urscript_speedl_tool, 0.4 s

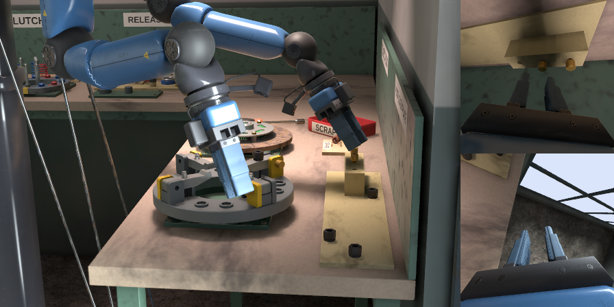R 3 353 1042, 30 91 -30, 30 -39 -87, 30. L 250 405 1477, 50 82 -29, 50 0 87, 31. Base. Camera 511, -1 28 96, 100 2 0

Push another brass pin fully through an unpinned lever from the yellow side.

speedl(in_tool([0.000, 0.000, 0.000, 0.00, 0.00, 0.00]), a=5) # right
rq_move(173) # right
speedl(in_tool([0.008, 0.006, 0.010, 0.00, 0.01, 0.00]), a=5) # left
rq_move(171) # left
set_base([0.000, 0.000, 0.000])
